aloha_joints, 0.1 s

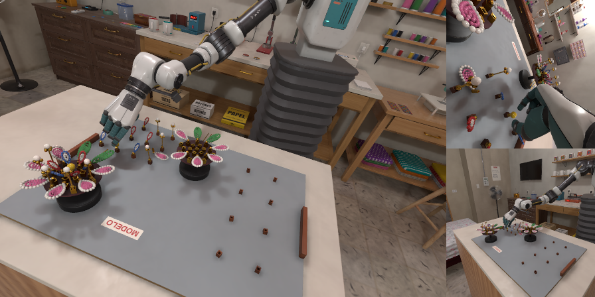R joints 20 41 61 32 -43 -28, 502 -636 57, 6 -42 -91, 100 7 3, 11, tips 15 28 124, 16 65 125, 7 44 74, -10 40 66, -21 39 59. Torso joints 459. Base. Camera 1015 -361 475, -80 5 -60, -7 98 16
[0.356, 0.716, 1.064, 0.556, -0.744, -0.491, 0.12, 0.015, 0.028, 0.124, 0.016, 0.065, 0.125, 0.007, 0.044, 0.074, -0.010, 0.040, 0.066, -0.021, 0.039, 0.059, 0.459, 0.000, 0.000, 0.000]

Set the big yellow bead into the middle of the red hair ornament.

[0.360, 0.709, 1.047, 0.556, -0.724, -0.500, 0.12, 0.015, 0.028, 0.124, 0.016, 0.065, 0.125, 0.007, 0.044, 0.074, -0.010, 0.040, 0.066, -0.021, 0.039, 0.059, 0.459, 0.000, 0.000, 0.000]
